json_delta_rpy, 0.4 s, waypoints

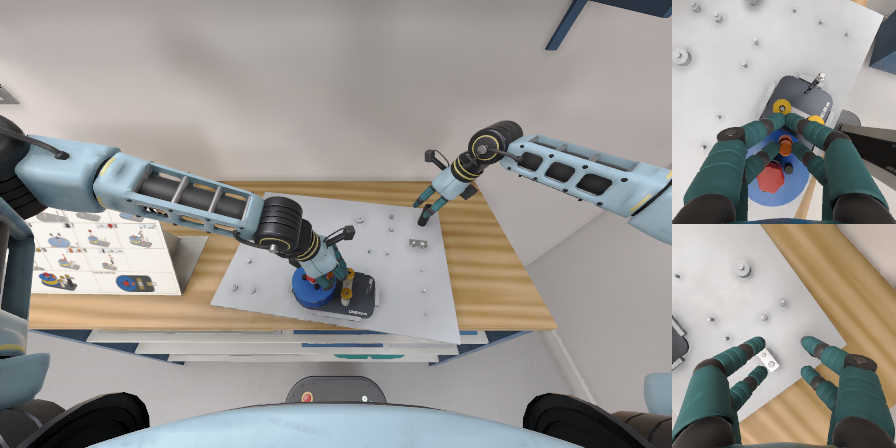R 551 -249 143, 20 21 -96, 70 -71 0, 37, tips 19 -27 131, 19 27 131, -19 27 131, -19 -27 131. L 368 -1 115, 11 -40 -91, -96 -29 0, 0, tips 18 7 131, 19 -6 131, -19 -12 131, -19 16 131. Base. Head 0 52. Camera 130 -1 587, 62 0 -78, 0 -100 0

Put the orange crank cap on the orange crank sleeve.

{"right": {"position": {"x": 0.2, "y": 0.1, "z": -0.1}, "thumb": {"thumb_x": 0.0, "thumb_y": -0.1, "thumb_z": 0.0}, "index": {"index_x": 0.0, "index_y": 0.2, "index_z": 0.0}, "middle": {"middle_x": 0.0, "middle_y": 0.7, "middle_z": 0.8}, "ring": {"ring_x": 0.0, "ring_y": 0.2, "ring_z": 0.0}}, "left": {"position": {"x": 0.6, "y": -0.3, "z": -1.4}, "rotation": {"roll": 0.0, "pitch": -0.1, "yaw": 0.0}, "thumb": {"thumb_x": 0.0, "thumb_y": 0.0, "thumb_z": -1.0}, "index": {"index_x": 0.0, "index_y": 1.0, "index_z": -1.0}, "middle": {"middle_x": 0.0, "middle_y": 4.0, "middle_z": -2.0}, "ring": {"ring_x": 0.0, "ring_y": -5.0, "ring_z": -2.0}}}
